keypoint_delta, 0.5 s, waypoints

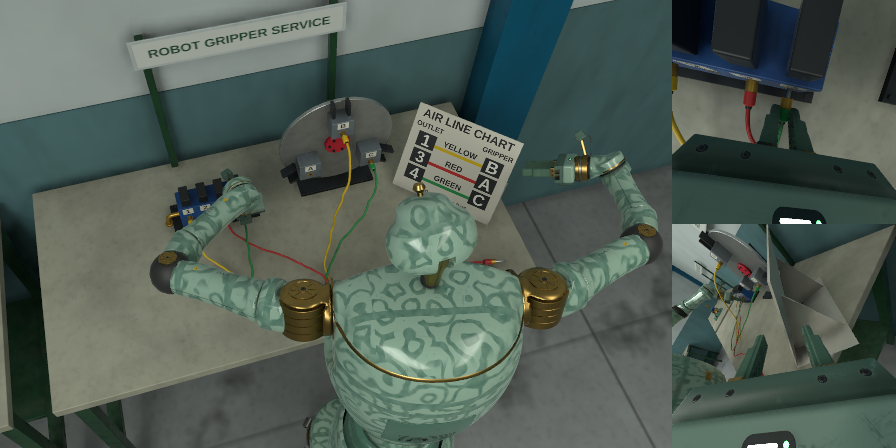R 559 1468 1088, -90 36 24, 40 50 76, 50. L -209 1585 1001, -9 94 33, 96 -1 28, 14. Base. Camera 1647, 2 85 52, 100 -3 0

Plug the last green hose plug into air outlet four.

R500500501500500499500501499 L495499518485500498511500506
